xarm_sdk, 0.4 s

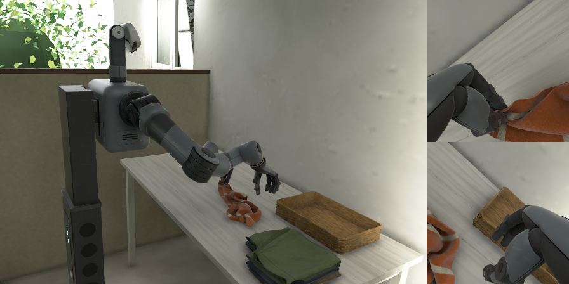R 570 -296 971, -1 -1 -100, 100 7 -1, 42, tips 17 17 123, 26 76 124, 6 76 124, -15 76 121. L 643 96 850, 0 0 -100, -99 -12 0, 0, tips 15 -34 123, 24 -49 124, 6 -52 127, -13 -47 121. Base. Camera -339 -1333 1548, 51 82 -27, 85 -52 4
right.set_servo_cartesian([570.2, -296.2, 970.6, -179.6, 0.4, 94.3])
right.set_gripper_position(373)
right.move_thumb(16.6, 17.5, 123.4)
right.move_index(26.2, 76.0, 124.1)
right.move_middle(5.6, 76.3, 124.0)
right.move_ring(-15.2, 76.5, 120.8)
left.set_servo_cartesian([642.6, 95.8, 850.3, -179.8, 0.0, -83.2])
left.set_gripper_position(0)
left.move_thumb(15.4, -34.3, 123.3)
left.move_index(23.6, -48.7, 124.4)
left.move_middle(5.6, -52.0, 127.0)
left.move_ring(-12.6, -47.1, 121.0)
base.move(0.0, 0.0, 0.0)

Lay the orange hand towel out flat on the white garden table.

right.set_servo_cartesian([571.2, -262.1, 946.6, -177.7, 0.5, 96.6])
right.set_gripper_position(368)
right.move_thumb(16.6, 16.9, 123.6)
right.move_index(26.1, 76.2, 124.1)
right.move_ring(-15.2, 76.6, 120.8)
left.set_servo_cartesian([642.5, 95.5, 850.4, -179.8, 0.0, -83.2])
left.move_thumb(21.8, -72.5, 104.4)
left.move_index(21.6, -26.2, 112.5)
left.move_middle(5.6, -35.5, 117.6)
left.move_ring(-12.1, -47.0, 121.0)
